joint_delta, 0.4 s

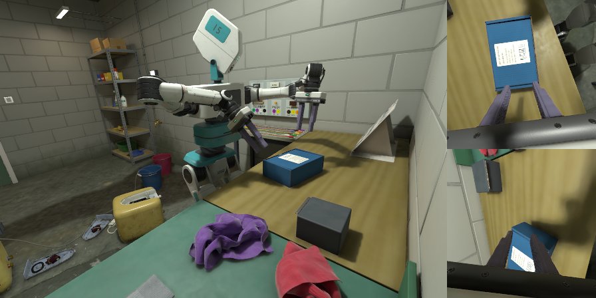R joints 114 48 -109 137 -120 67 9, 460 -120 166, 62 19 -76, -78 9 -61, 40. L joints 92 34 -71 84 97 -103 -44, 507 153 199, -2 -17 -99, -99 11 0, 50. Torso joints 332. Base. Camera 959 -747 437, -72 61 -32, 66 75 -6

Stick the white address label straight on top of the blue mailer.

done
